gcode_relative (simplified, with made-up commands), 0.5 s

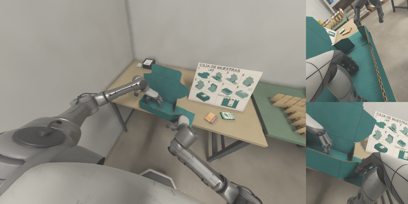R 492 0 824, 19 30 -93, 97 -21 13, 69, tips 12 8 134, 24 93 135, 6 94 135, -11 94 131. L 622 197 798, 1 -1 -100, -14 99 -1, 79, tips 11 -3 134, 25 -99 135, 6 -98 135, -11 -99 131. Base. Camera 124 26 1439, 61 22 -76, 33 -94 0

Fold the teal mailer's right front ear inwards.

T1 G91 G1 X37.6 Y63.7 Z-2.5 A-7.3 B1.1 C0.1 S69.2
T1 M100 (index) 0.9 0.0 -0.7
T2 G91 G1 X0.0 Y0.0 Z0.0 A0.0 B0.0 C0.0 S62.4
T2 M100 (thumb) -0.1 -9.9 -0.4
T2 M100 (index) 0.0 7.5 0.0
T2 M100 (middle) 1.8 8.6 -1.9
